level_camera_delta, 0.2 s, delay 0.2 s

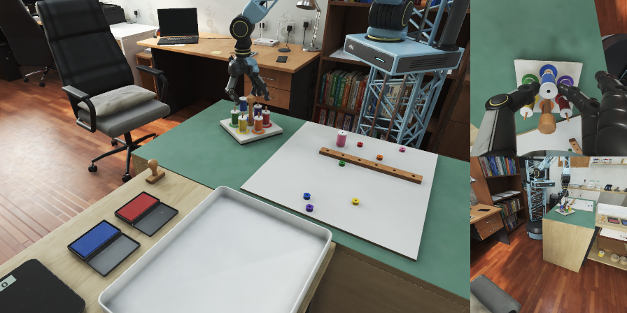R 25 494 1162, 1 100 0, 89 -1 46, 29, tips 0 -27 176, 30 95 176, 0 25 178, -30 95 176. Base. Camera 1390, -1 56 83, 100 2 0

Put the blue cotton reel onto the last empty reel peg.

R499534501499500500485t500506498i500501500m500491497r500500500 B500500500
